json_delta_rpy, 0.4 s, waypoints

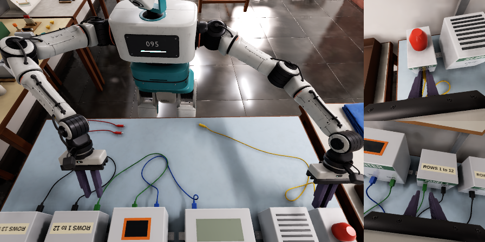R 642 -163 877, 50 4 -86, 8 -100 0, 30. L 620 628 837, 50 4 -86, 8 -100 0, 12. Base. Camera 781 160 1544, -57 -5 -82, -7 100 -1

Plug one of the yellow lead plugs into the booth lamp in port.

{"right": {"position": {"x": -0.3, "y": -0.2, "z": 0.2}}, "left": {"position": {"x": -1.8, "y": -1.4, "z": 1.0}, "rotation": {"roll": -0.3, "pitch": 0.2, "yaw": -0.1}, "grip": 0.23}, "base": {"forward": -0.2, "left": -0.1, "turn_left": 0.0}}
